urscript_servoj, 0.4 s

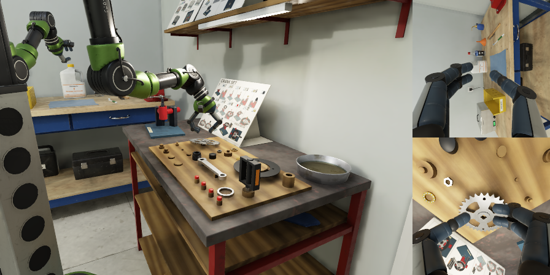R joints 16 -1 95 -36 -76 -114, 456 -390 928, 0 1 -100, -19 98 1, 35, tips 0 -26 129, 12 26 130, -12 26 130. L joints 20 8 124 0 -99 0, 610 413 1241, 90 33 -30, -29 -10 -95, 30, tips 0 24 145, 12 -23 146, -12 -23 146. Torso joints 802. Base. Camera -504 -705 1223, 91 29 -30, 31 -95 1
servoj([0.2776, -0.0178, 1.6510, -0.6215, -1.3282, -1.9837]) # right
rq_move(184) # right
set_thumb([0.000, -0.026, 0.129]) # right
set_index([0.012, 0.026, 0.130]) # right
set_middle([-0.012, 0.026, 0.130]) # right
servoj([0.3480, 0.1392, 2.1582, -0.0024, -1.7320, -0.0030]) # left
rq_move(195) # left
set_thumb([0.000, 0.024, 0.145]) # left
set_index([0.012, -0.023, 0.146]) # left
set_middle([-0.012, -0.023, 0.146]) # left
set_torso([0.802])
set_base([0.000, 0.000, 0.0000])

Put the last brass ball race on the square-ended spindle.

servoj([0.5142, 0.1173, 1.3905, -0.6129, -1.1197, -2.0484]) # right
rq_move(194) # left
set_base([0.000, 0.000, -0.0002])
